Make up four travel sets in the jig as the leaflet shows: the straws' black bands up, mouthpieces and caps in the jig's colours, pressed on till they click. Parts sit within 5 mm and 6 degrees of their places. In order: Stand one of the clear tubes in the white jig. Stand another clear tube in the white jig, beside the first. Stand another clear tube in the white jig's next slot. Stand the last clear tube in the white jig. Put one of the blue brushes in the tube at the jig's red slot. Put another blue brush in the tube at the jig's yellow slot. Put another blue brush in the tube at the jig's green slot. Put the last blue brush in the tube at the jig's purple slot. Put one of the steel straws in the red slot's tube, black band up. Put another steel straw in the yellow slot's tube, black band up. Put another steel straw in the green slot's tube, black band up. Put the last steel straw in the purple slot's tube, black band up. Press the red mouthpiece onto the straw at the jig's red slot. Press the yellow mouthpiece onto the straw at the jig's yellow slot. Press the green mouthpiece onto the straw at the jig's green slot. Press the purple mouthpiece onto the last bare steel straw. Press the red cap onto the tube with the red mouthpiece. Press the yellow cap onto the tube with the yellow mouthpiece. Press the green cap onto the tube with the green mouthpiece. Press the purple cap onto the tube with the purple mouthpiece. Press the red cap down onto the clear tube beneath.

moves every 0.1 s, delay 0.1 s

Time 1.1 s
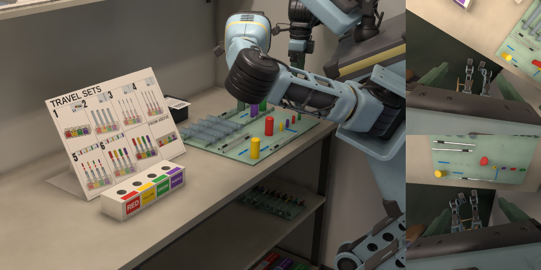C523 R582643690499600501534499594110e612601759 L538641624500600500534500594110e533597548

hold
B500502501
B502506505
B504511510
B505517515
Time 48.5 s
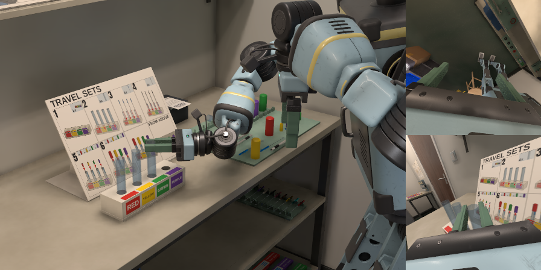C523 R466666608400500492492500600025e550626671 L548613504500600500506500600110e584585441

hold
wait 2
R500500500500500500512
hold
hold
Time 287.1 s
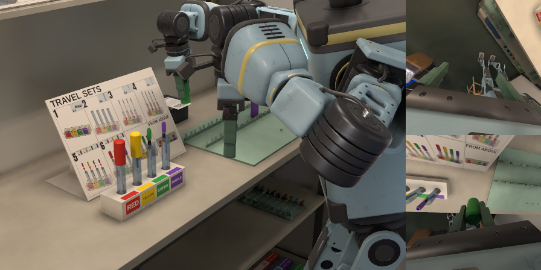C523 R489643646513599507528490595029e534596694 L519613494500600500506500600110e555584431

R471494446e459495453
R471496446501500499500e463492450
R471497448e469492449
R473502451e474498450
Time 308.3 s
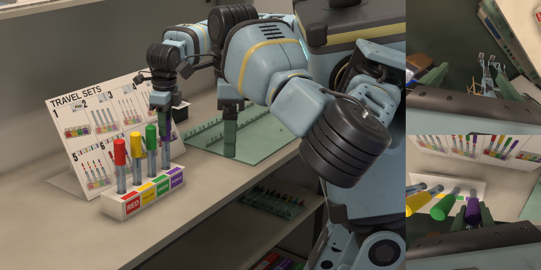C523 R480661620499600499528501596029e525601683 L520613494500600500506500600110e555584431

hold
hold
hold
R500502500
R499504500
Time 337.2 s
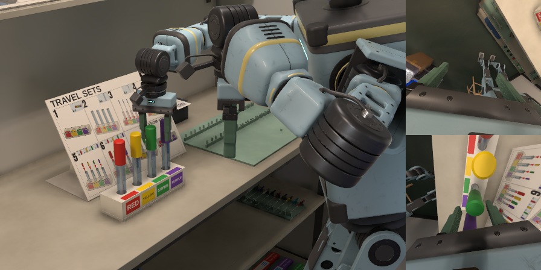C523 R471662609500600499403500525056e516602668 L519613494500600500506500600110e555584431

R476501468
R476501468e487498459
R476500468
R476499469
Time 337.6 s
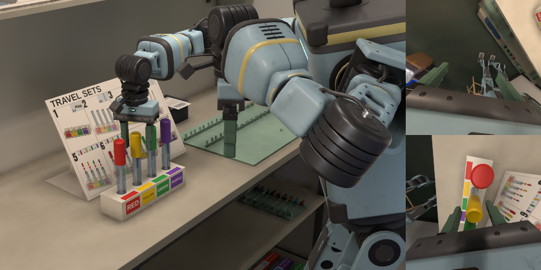C523 R460662594500600499403500525056e511602649 L519613494500600500506500600110e555584431

R481501475
R487500482
R493500491
hold
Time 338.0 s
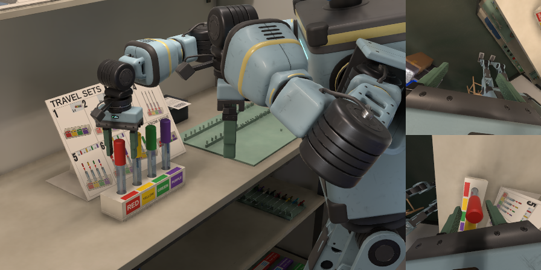C523 R453662584500600499403500525056e509602636 L519613493500600500506500600110e555584431

hold
R500500500500500500460
R500500500500500500460
R500500500500500500460
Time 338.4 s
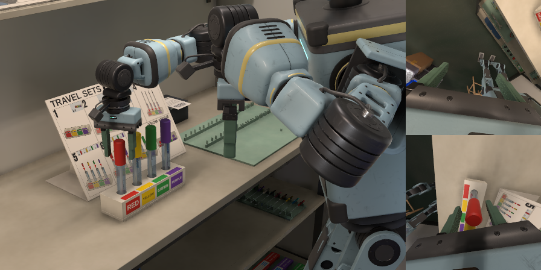C523 R453662584500600499403500525045e509602636 L519613494500600500506500600110e555584431

R500500500500500500462
R500500500
hold
hold
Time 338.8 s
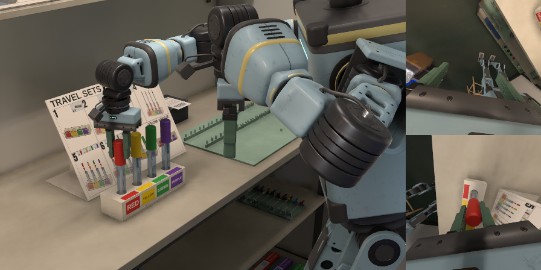C523 R452662584500600499403500525029e509602636 L519613494500600500506500600110e556584431

hold
R500500500
R499499500
hold
R499500500
R499500500
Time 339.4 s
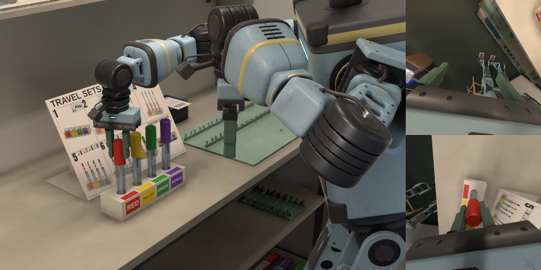C523 R452662584500600499403500525029e509602636 L519613494500600500506500600110e555584431

hold
hold
hold
hold
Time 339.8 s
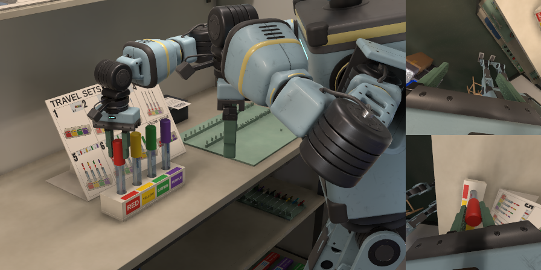C523 R452662584500600499403500525029e509602636 L519613494500600500506500600110e556584431

hold
hold
hold
hold
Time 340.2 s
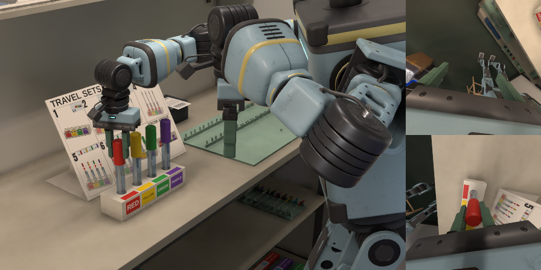C523 R452662584500600499403500525029e509602636 L519613494500600500506500600110e556584431

hold
hold
hold
hold
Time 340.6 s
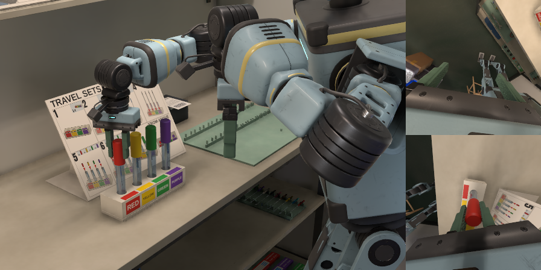C523 R452662584500600499403500525029e509602636 L519613494500600500506500600110e555584431

R500500500500500500506
hold
R500500500500500500510
hold
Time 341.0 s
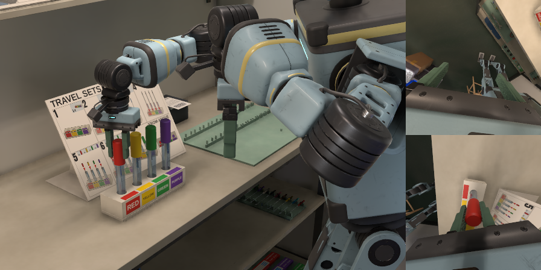C523 R452662584500600499403500525036e509602636 L519613494500600500506500600110e556584431

R500500500500500500511
hold
hold
hold
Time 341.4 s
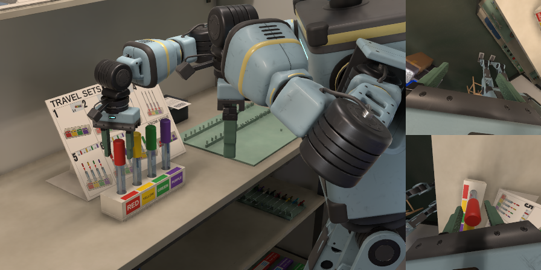C523 R452662584500600499403500525050e509602636 L519613494500600500506500600110e555584431

R500496500
R500488500
R500480500
R500474500
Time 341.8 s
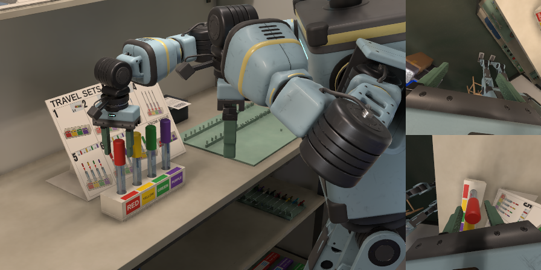C523 R452658584500600499403500525050e509600636 L519613494500600500506500600110e555584431

R503472499
R508476496
R517483492e500488508
R528493486e500493511
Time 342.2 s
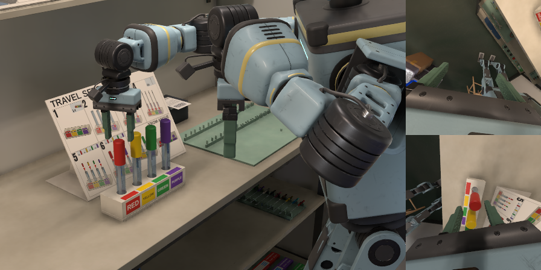C523 R455647583500600499403500525050e509594639 L519613494500600500506500600110e555584431

R535498483e500498510
R537500483e501501508
R532499484e501500504
R524501488
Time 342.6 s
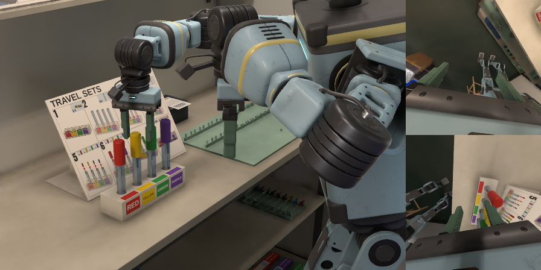C523 R470646576499600500403500525050e509594642 L520613494500600500506500600110e556584431

R514501493
hold
R501500500
hold
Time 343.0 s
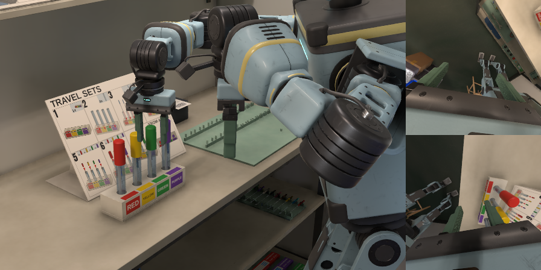C523 R475647573500600500403500525050e509594642 L519613494500600500506500600110e555584431

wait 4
R499500500
hold
hold
hold
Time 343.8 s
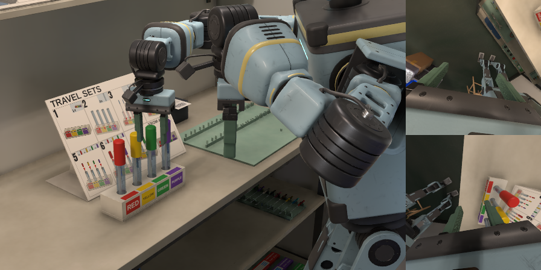C523 R475647573500600499403500525050e509594642 L519613494500600500506500600110e555584431

hold
hold
hold
hold
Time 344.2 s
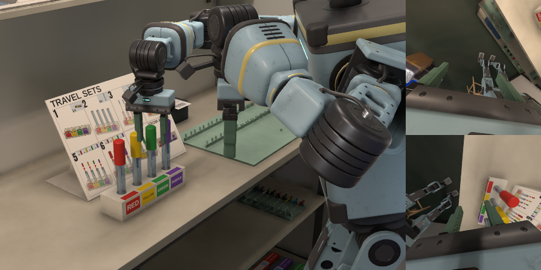C523 R475647573500600499403500525050e509594642 L519613494500600500506500600110e555584431

hold
hold
hold
hold
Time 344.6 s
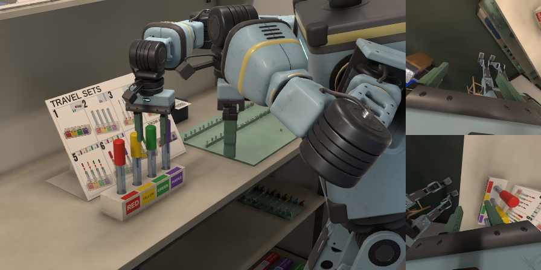C523 R475647573500600499403500525050e509594642 L519613494500600500506500600110e555584431

done
